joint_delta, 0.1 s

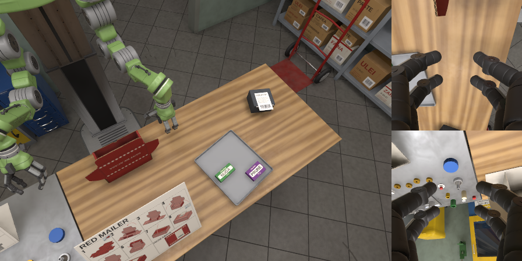R joints 14 -19 87 65 45 -128 -42, 556 -319 1099, 49 -13 -86, 28 96 1, 50, tips 19 -33 147, 18 33 146, -18 33 147, -18 -33 146. L joints 5 6 88 25 65 -153 60, 564 241 1066, 7 0 -100, -100 -2 -7, 40, tips 18 28 146, 18 -28 146, -18 -28 147, -18 28 146. Torso joints 737. Base. Camera 1058 38 2009, -38 28 -88, 53 85 4

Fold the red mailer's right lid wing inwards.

R489564476441546434632503t500498500i500502500m500502500r500498500 L450562460479497499548501t500499500i500500500m500500500r500500500 T506 B500500500
